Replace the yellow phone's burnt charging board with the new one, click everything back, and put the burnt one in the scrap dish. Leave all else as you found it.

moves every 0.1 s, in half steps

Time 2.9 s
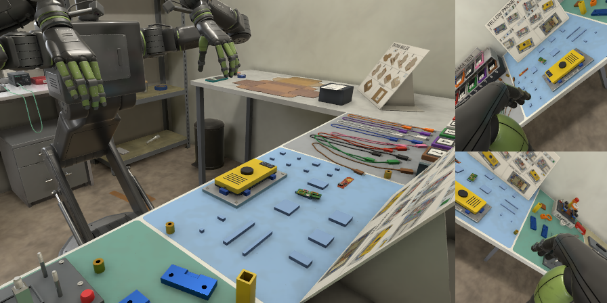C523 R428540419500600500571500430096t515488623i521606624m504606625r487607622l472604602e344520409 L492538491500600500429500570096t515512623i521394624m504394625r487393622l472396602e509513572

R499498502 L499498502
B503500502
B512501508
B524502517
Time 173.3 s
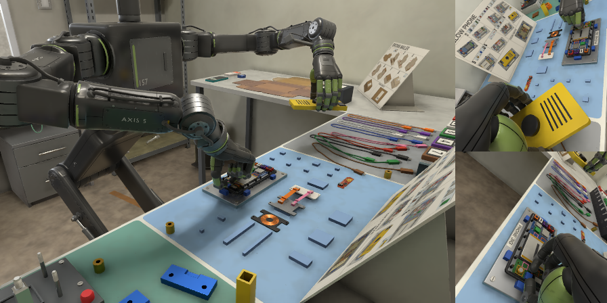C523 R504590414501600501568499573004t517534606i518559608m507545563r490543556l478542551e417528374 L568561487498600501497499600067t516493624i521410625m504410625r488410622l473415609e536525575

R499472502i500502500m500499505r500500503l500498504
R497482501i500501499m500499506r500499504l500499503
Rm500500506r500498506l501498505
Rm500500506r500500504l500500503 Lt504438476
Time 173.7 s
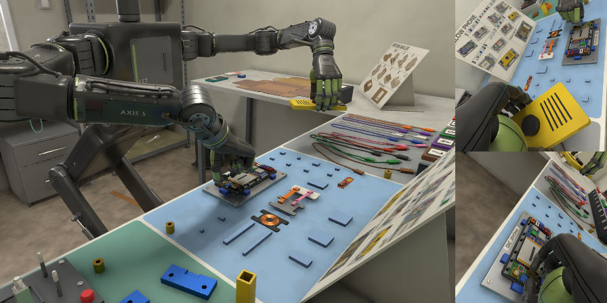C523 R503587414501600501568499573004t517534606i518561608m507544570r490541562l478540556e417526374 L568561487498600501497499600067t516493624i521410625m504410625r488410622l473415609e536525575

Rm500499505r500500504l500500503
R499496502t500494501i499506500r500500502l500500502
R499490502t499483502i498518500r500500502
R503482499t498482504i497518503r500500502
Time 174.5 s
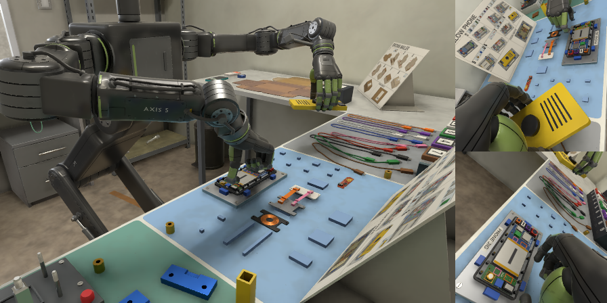C523 R515584413500600501566500575033t515514609i515580611m507543574r490540566l479540559e426527376 L568561487498600501497499600067t516493624i521410625m504410625r488410622l473415609e536525575

R591498489498494499500e590504532
R588502490498494499500
R579506489498494499500
R567514491
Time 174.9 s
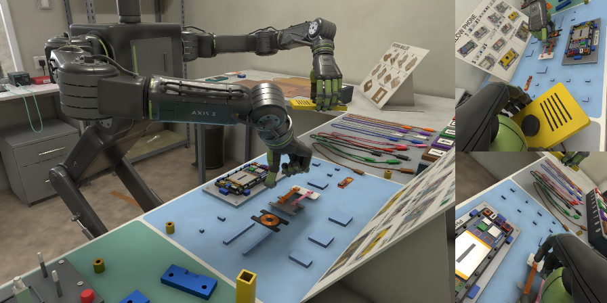C523 R534585410500600500562500578033t515514609i515580611m507543574r490540566l479539560e445529384 L568561487498600501497499600067t516493624i521410625m504410625r488410622l473415609e536526575

R540520495499498497500
R513522498
Lt503438476
R497502498
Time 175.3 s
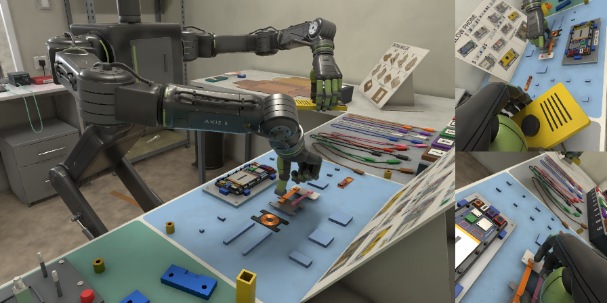C523 R538589410501600500562500579033t515514609i515580611m507543574r490540566l479539560e450532387 L568561487498600500497499600067t515493624i521410625m504410625r488410622l473415609e536526575

R497498498500500500500
hold
hold
R497506501500504500500
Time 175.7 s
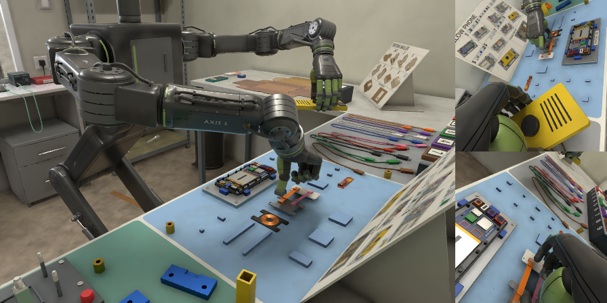C523 R538589410500600500562500579033t515514609i515580611m507543574r490540566l479539560e450532387 L568561487498600500497499600067t515493624i521410625m504410625r488410622l473415609e536526575

R498516499500506500500
R497518498
R498514499
R497506501
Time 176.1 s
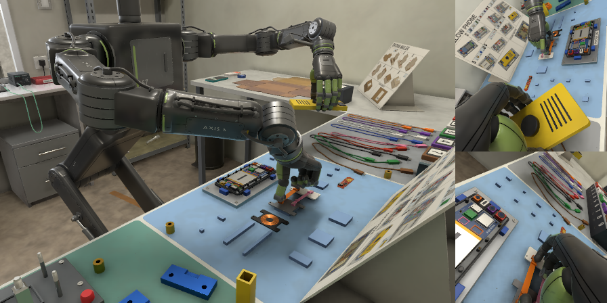C523 R538592410500600500564499577033t515514609i515579610m507543574r490540566l479539560e450534387 L568561487498600500497499600067t515493624i521410625m504410625r488410622l473415609e536526575

hold
hold
Rt501505498i501496498
hold
Rt501503498i501496498
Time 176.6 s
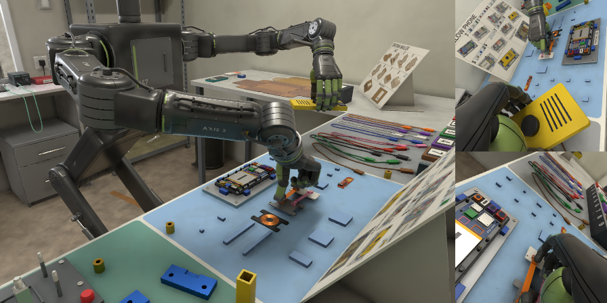C523 R537593410500600500564499577029t515516608i516577608m507543574r490540566l479539560e450534387 L568561487498600501497499600067t515493624i521410625m504410625r488410622l473415609e536526575

Rt500499500i500501500
Rt500502500i500498500m500500498r500500498l500501498
Rm500500497r500500497l501500497
Rt501504499i501497499m500500497l501500497
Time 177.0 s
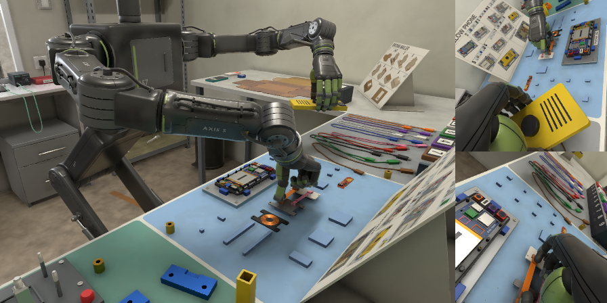C523 R537593410500600500564500577028t515517607i516577608m507543572r490540564l479539557e450534387 L568561487498600500497499600067t515493624i521410625m504410625r488410622l473415609e536526575

R498500499t501505499i501495499m500500497r500500497l501500498
Rm500500497r500500497l500500498
R497492501m500500497r500500497l500500498
R495484502m500500497l500501498
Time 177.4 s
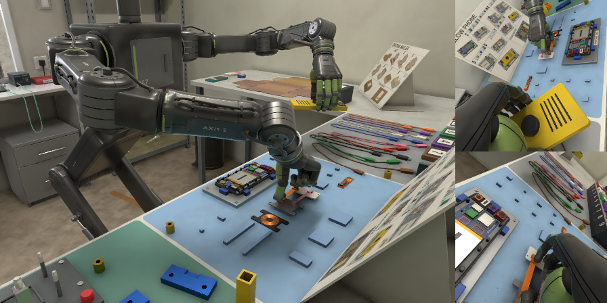C523 R537592410500600500564500577028t516517607i516577608m507543568r490540560l479539555e450534387 L568561487498600501497499600067t515493624i521410625m504410625r488410622l473415609e536526575

R485466506e491476491
R472454514500502500500m500501498r499501499l500501499
R443458528500504500500
R415476542500504500500
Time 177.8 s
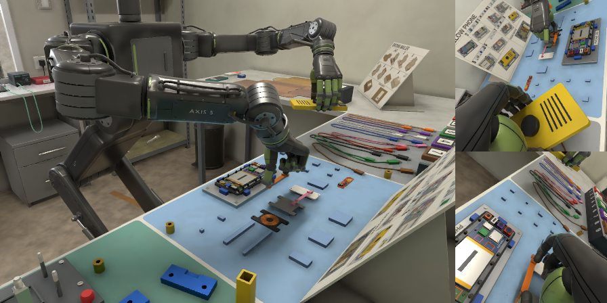C523 R531585413500600500565500576029t516517607i516577608m507544566r490541559l478540554e444528383 L568561487498600500497499600067t515493624i521410625m504410625r488410622l473415609e536525575

R406490546m500500499r500501499e426480463
R412504542502502501500e437484474
R442514530502502501500
R473520515
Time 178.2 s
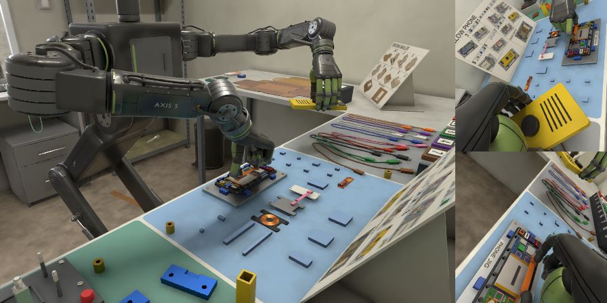C523 R514586422500600500566500575029t516517607i516577608m507544565r490541559l478541553e430525377 L568561487498600500497499600067t515493624i521410625m504410625r488410622l473415609e536525575

R490516506
hold
hold
hold
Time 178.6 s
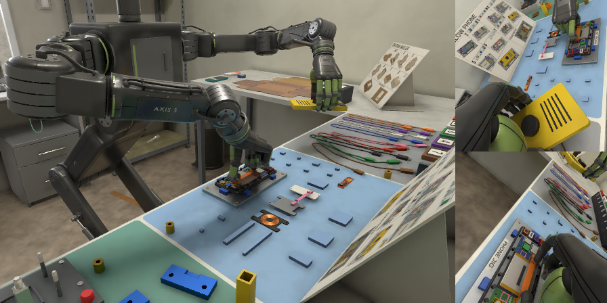C523 R513588422500600500566500575029t516517607i516577608m507544565r490541559l478541553e429526377 L568561487498600501497499600067t515493624i521410625m504410625r488410622l473415609e536525575

R499500497503502502500
R500502496505502503500 Lt506438476r501509499
R499504497
R498504499
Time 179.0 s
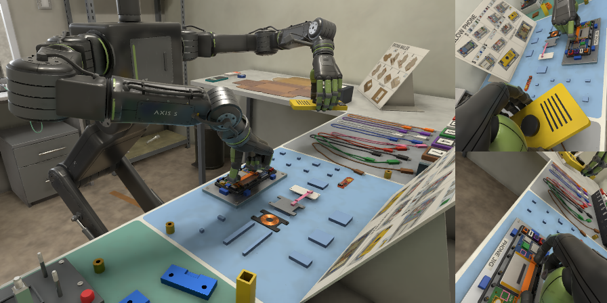C523 R513589422498600503567499574029t516517607i516577608m507544565r490541559l478541553e429527377 L568561487498600501497499600067t515493624i521410625m504410625r488410621l473415609e536525575

hold
R497500501
hold
hold
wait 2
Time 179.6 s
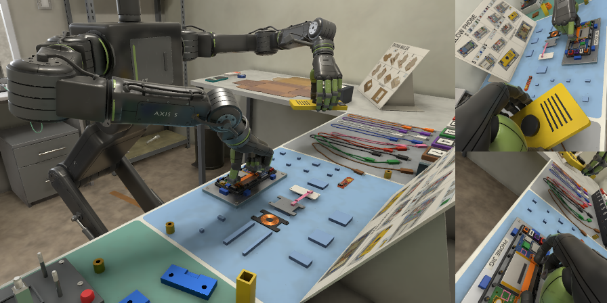C523 R513589422499600503567499574029t516517607i516577608m507544565r490541559l478541553e429527377 L568561487498600501497499600067t515493624i521410625m504410625r488410621l473415609e536525575

hold
hold
R496508500t500502499i500498499
R496518500t501500500i500499500
R496522500t500498500i500501500 Lr500510500
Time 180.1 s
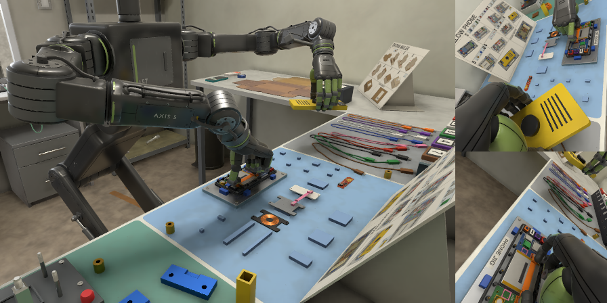C523 R513590421499600503567498574029t516517607i516578607m507544565r490541559l478541553e429528377 L568561487498600500497499600067t515493624i521410625m504410625r488410621l473415609e536525575

R496528500t500498501
R496534500
R496538500
R496534500
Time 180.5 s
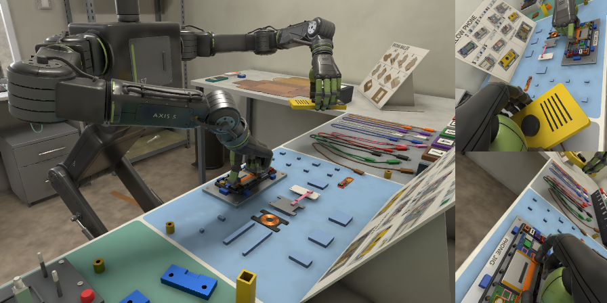C523 R513590421500600502567499574029t516517606i516578607m507544565r490541559l478541553e430528377 L568561488498600500497500600067t515493624i521410625m504410625r488410621l473415609e536525575

R496526500
R496512500t500497501
R496498500i500501502
R496496500
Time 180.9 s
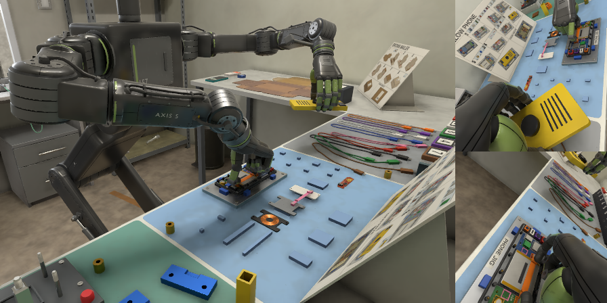C523 R513590421498600502567500574031t516515607i516578608m507544565r490541559l478541553e430528377 L568561487498600501497499600067t515493624i521410625m504410625r488410621l473415609e536525575

Rt500498501
Rt499500500i499500500m500499509r500499507l500498506
Rt500503500i500497499m500499508r500499506l501499505
R497498501t500504499i500496499m500500504r500500502l500500502
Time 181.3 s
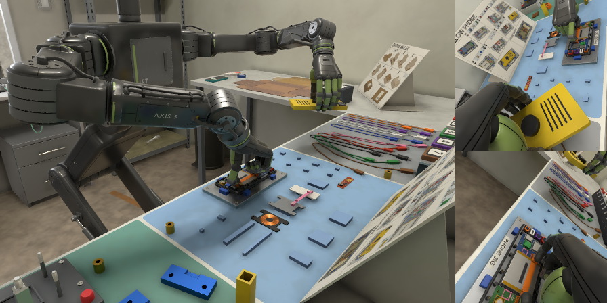C523 R513590422498600502567499574030t516515607i516578608m507543572r490540564l479539558e429528377 L568561487498600501497499600067t515493624i521410625m504410625r488410621l473415609e536525575

Rt500502500i500498500m500501500r500500501l501500500
Rt500498502i500501502m500500501l500500501
Rt499496503i499503503r500500502
Rt499496503i499503503m499500502r500500502l500500502
Rt499496503i499503503
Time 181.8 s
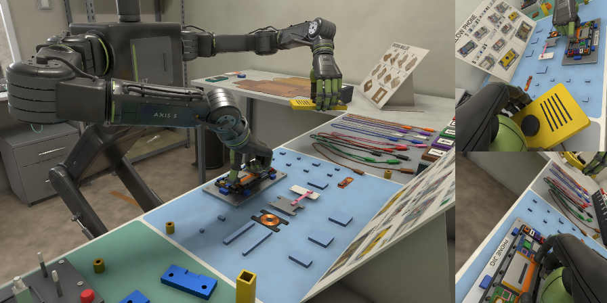C523 R513589422499600503567499574031t515515609i515579610m506543574r490540565l478539559e429528377 L568561487498600500497499600067t515493624i521410625m504410625r488410621l473415609e536525575

Rt500496502i500503502
R498502499t500496502
R498502499t500496501i499503501
R498496499t500496501i499503501
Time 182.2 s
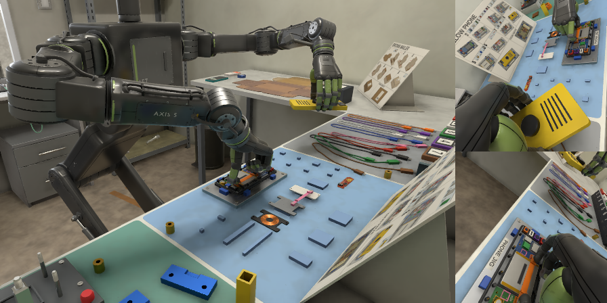C523 R513589422499600503567499574034t515513611i515581612m506543574r490540566l479539560e429528377 L568561487498600501497499600067t515493624i521410625m504410625r488410621l473415609e536525575

R498488499t500496501i499503501
R498480499e503484499
R497474501t500501499i500499499e501482498
R497480501t500502499
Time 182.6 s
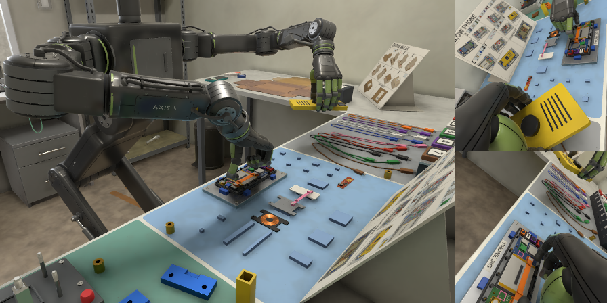C523 R513585421499600503567499574037t515511611i515582612m506543574r490540566l479539560e429526377 L568561487498600501497499600067t515493624i521410625m504410625r488410621l473415609e536526575

Rt500502499i501498499
hold
hold
R499490502
R503484499
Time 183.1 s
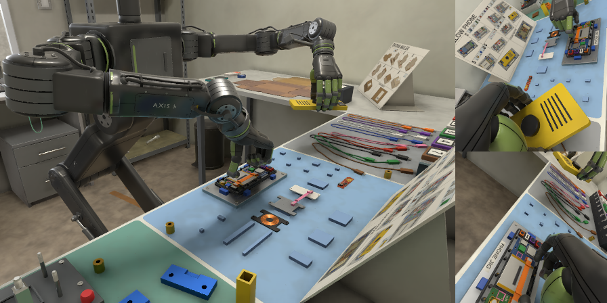C523 R513584421498600503567499574035t515512611i515581612m506543574r490540566l479539560e429525377 L568561487498600501497499600067t515493624i521410625m504410625r488410621l473415609e536525575

R518486492
R540494481500498500500
R561500472498496499500
R577502465498494499500
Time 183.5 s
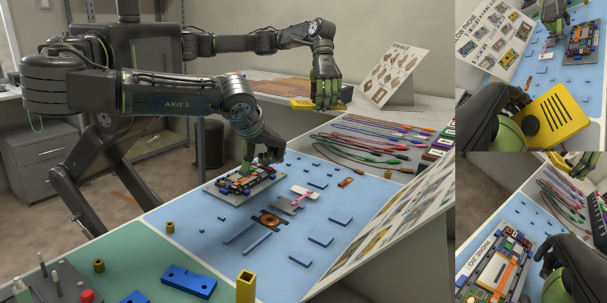C523 R521583418499600502566499575035t515512611i516581612m506543574r490540566l479539560e436526379 L568561487498600501497499600067t515493624i521410625m504410625r488410621l473415609e536525575

R582504464498494499500e573512538
R580506464497496496500e579512544
R571512467497496496500e574516548
R558520470
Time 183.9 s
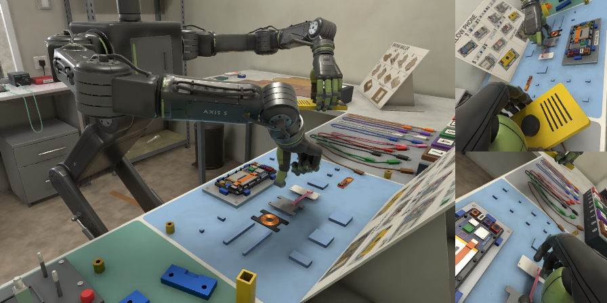C523 R539585410500600501563499578035t515512611i516581612m506543574r490540566l479539560e452529388 L568561487498600500497499600067t515493624i521410625m504410625r488410621l473415609e536525575

R533522482498498499500
R511518492
R499512497
hold
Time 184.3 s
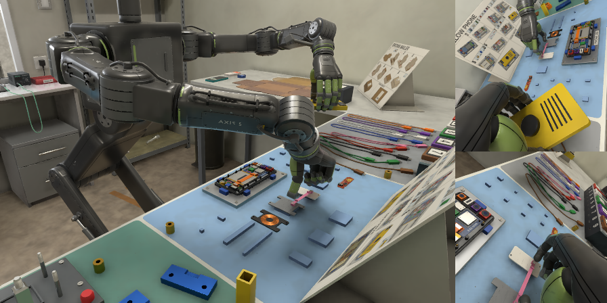C523 R544589408500600501562500579035t515512611i516581612m506543574r490540566l479539560e457532393 L568561487498600500497499600067t515493624i521410625m504410625r488410621l473415609e536525575

hold
hold
R499500497498506499500
R499504497498512499500
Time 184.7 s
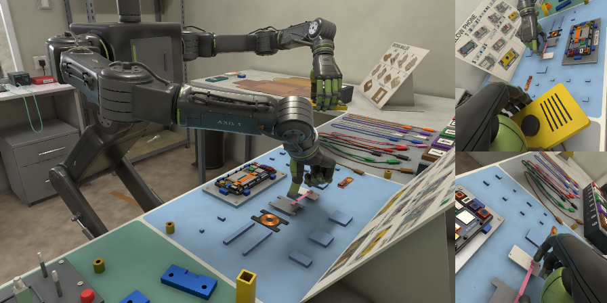C523 R544590407500600500564500577035t515512611i516581612m506543574r490540566l479539560e457532392 L568561487498600500497499600067t515493624i521410625m504410625r488410621l473415609e536525575

R499508497500514500500
R499512497501512498500
R498512499501508498500
R496512500
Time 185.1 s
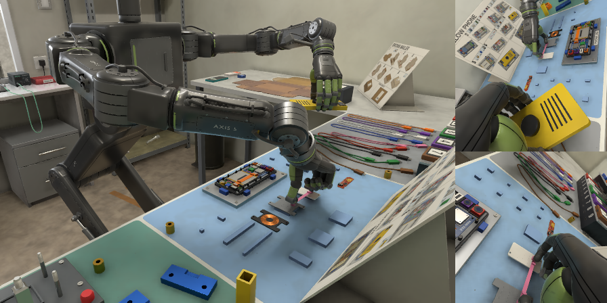C523 R544592407501600501570499572035t515512610i516581611m506543574r490540566l479539560e455533391 L568561487498600500497499600067t515493624i521410625m504410625r488410621l473415609e536525575

hold
Ri499500500
R498506499
hold
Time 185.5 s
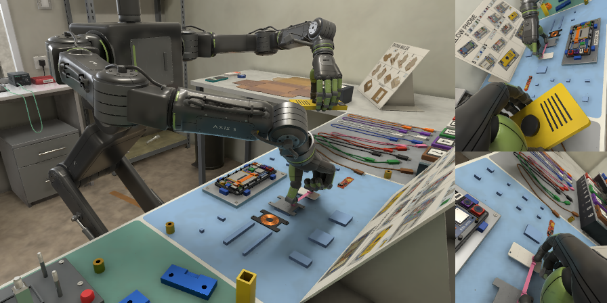C523 R544592407501600501570499572035t515513610i515581611m506543574r490540566l479539560e455534391 L568561487498600500497499600067t515493624i521410625m504410625r488410621l473415609e536525575

Ri500500501
Rt500501500i500499500
Rt501505497i501495497
Rt501505496
Ri501496497
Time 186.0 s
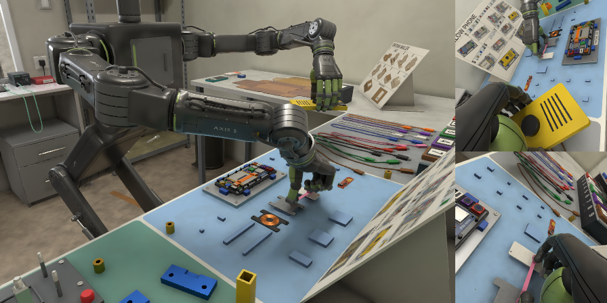C523 R544593407501600501570499572029t516517607i516577608m506543574r490540566l479539560e455534391 L568561487498600501497499600067t515493624i521410625m504410625r488410621l473415609e536525575

Rt500499500i500501500
Rt500501501i500498500m501500499r500500499l500500499
Rt500502501i500497500m501500497r500500497l501500497
Rt500504499i500496499
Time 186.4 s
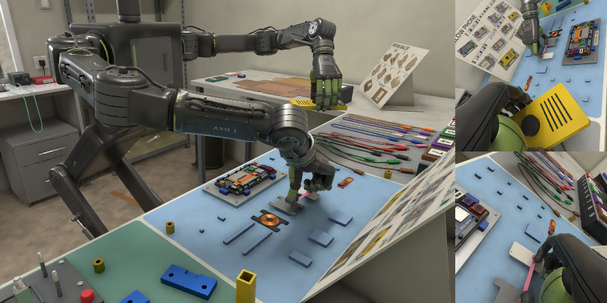C523 R544593407501600501570499572029t516516607i516577608m507544572r490540564l479539558e455534391 L568561487498600500497499600067t515493624i521410625m504410625r488410621l473415609e536525575

Rt501505499i501495499m500500497r500500497l501500497
R497496501m500500497r500500497l500500497
R497488501t500505499m500500497r500500497
R489472503m500500497r500500497l500501498
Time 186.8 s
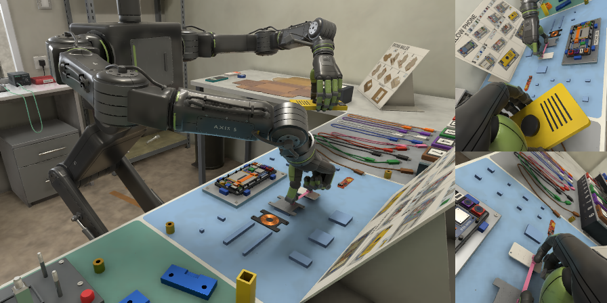C523 R544592407500600501570499572028t516517607i516577608m507544569r490540561l479539555e455534391 L568561487498600501497499600067t515493624i521410625m504410625r488410621l473415609e536525575

R478456511
R452456524500498500500m500500497r500501498l500501499e457466467
R423470539e438466456
R405484548500498500500
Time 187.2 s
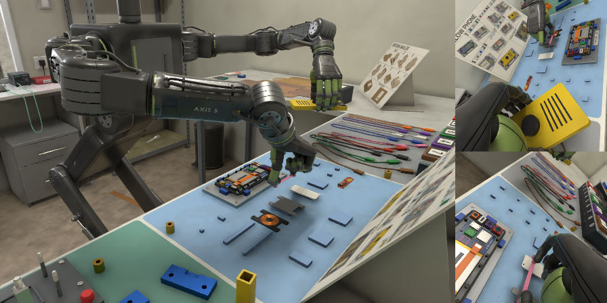C523 R532584413500600500569500573028t516517607i516577608m507544565r490541558l478540553e446527384 L568561488498600500497499600067t515493624i521410625m504410625r488410621l473415609e536526575

R398492551500496500500
R401500550
R408504549502496501500e439486477
R430510539e458492485
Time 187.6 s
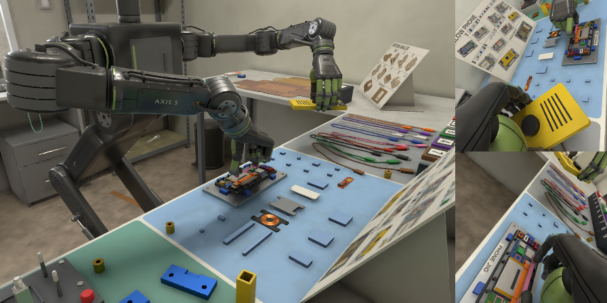C523 R512585424501600500567500574028t516517607i516577608m507544565r490541558l478540553e430524377 L568561487498600500497499600067t515493624i521410625m504410625r488410621l473415609e536525575

R461518521
R483518509
R495508502
hold
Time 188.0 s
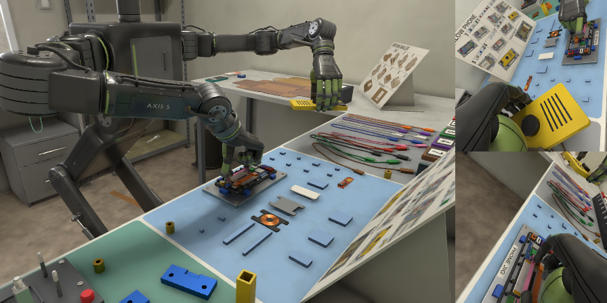C523 R509588425500600500567500574028t516517607i516577608m507544565r490541558l478540553e427525376 L568561487498600501497499600067t515493624i521410625m504410625r488410621l473415609e536525575

hold
hold
R500498500503500504500
R500500500506500506500
R501502498507502508500
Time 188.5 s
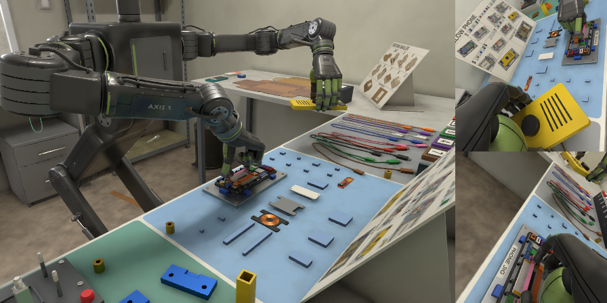C523 R509588425498600502567500574028t516517607i516577608m507544565r490541558l478540553e427525376 L568561487498600501497499600067t515493624i521410625m504410625r488410621l473415609e536525575

R499504497509502509500
R498506499506502506500
R498506499 Lt504438476
hold
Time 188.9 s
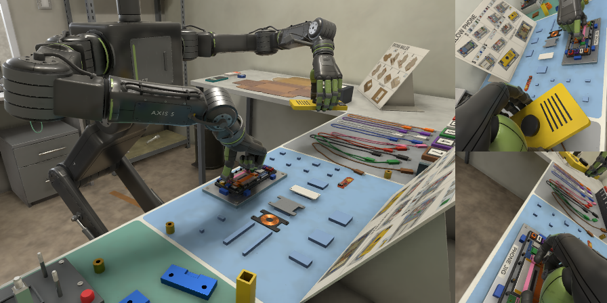C523 R509589425494600506568500573028t516517607i516577608m507544565r490541558l478540553e428527377 L568561487498600501497499600067t515493624i521410625m504410625r488410621l473415609e536525575

hold
hold
R497508501t500502499i500498499
R497516501t500499500i500499500
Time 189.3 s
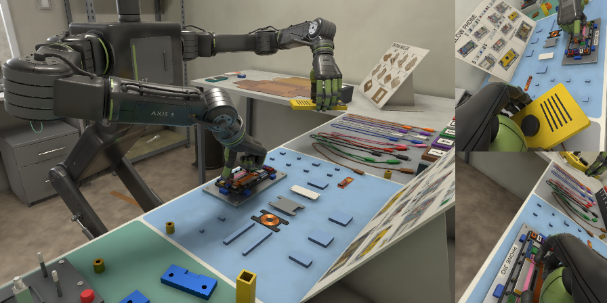C523 R509590425494600506568499573028t516517607i516577608m507544565r490541558l478540553e428527377 L568561487498600501497499600067t515493624i521410625m504410625r488410621l473415609e536525575

R497524501i500501500
R497530501
R496536500
R496538500t499499501i500501501
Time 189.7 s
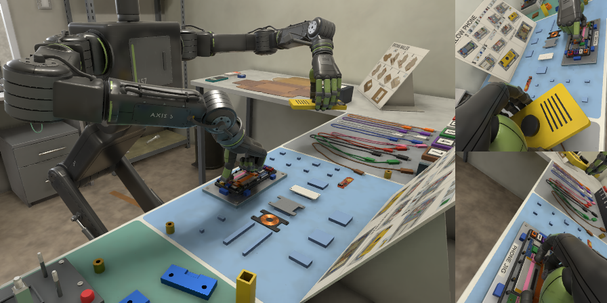C523 R509590425495600506568499573029t517517607i516578607m507544565r490541558l478540553e429528377 L568561487498600500497500600067t515493624i521410625m504410625r488410621l473415609e536525575

R495534502
R496526503t498498501
R496512503
R496498503i499501502
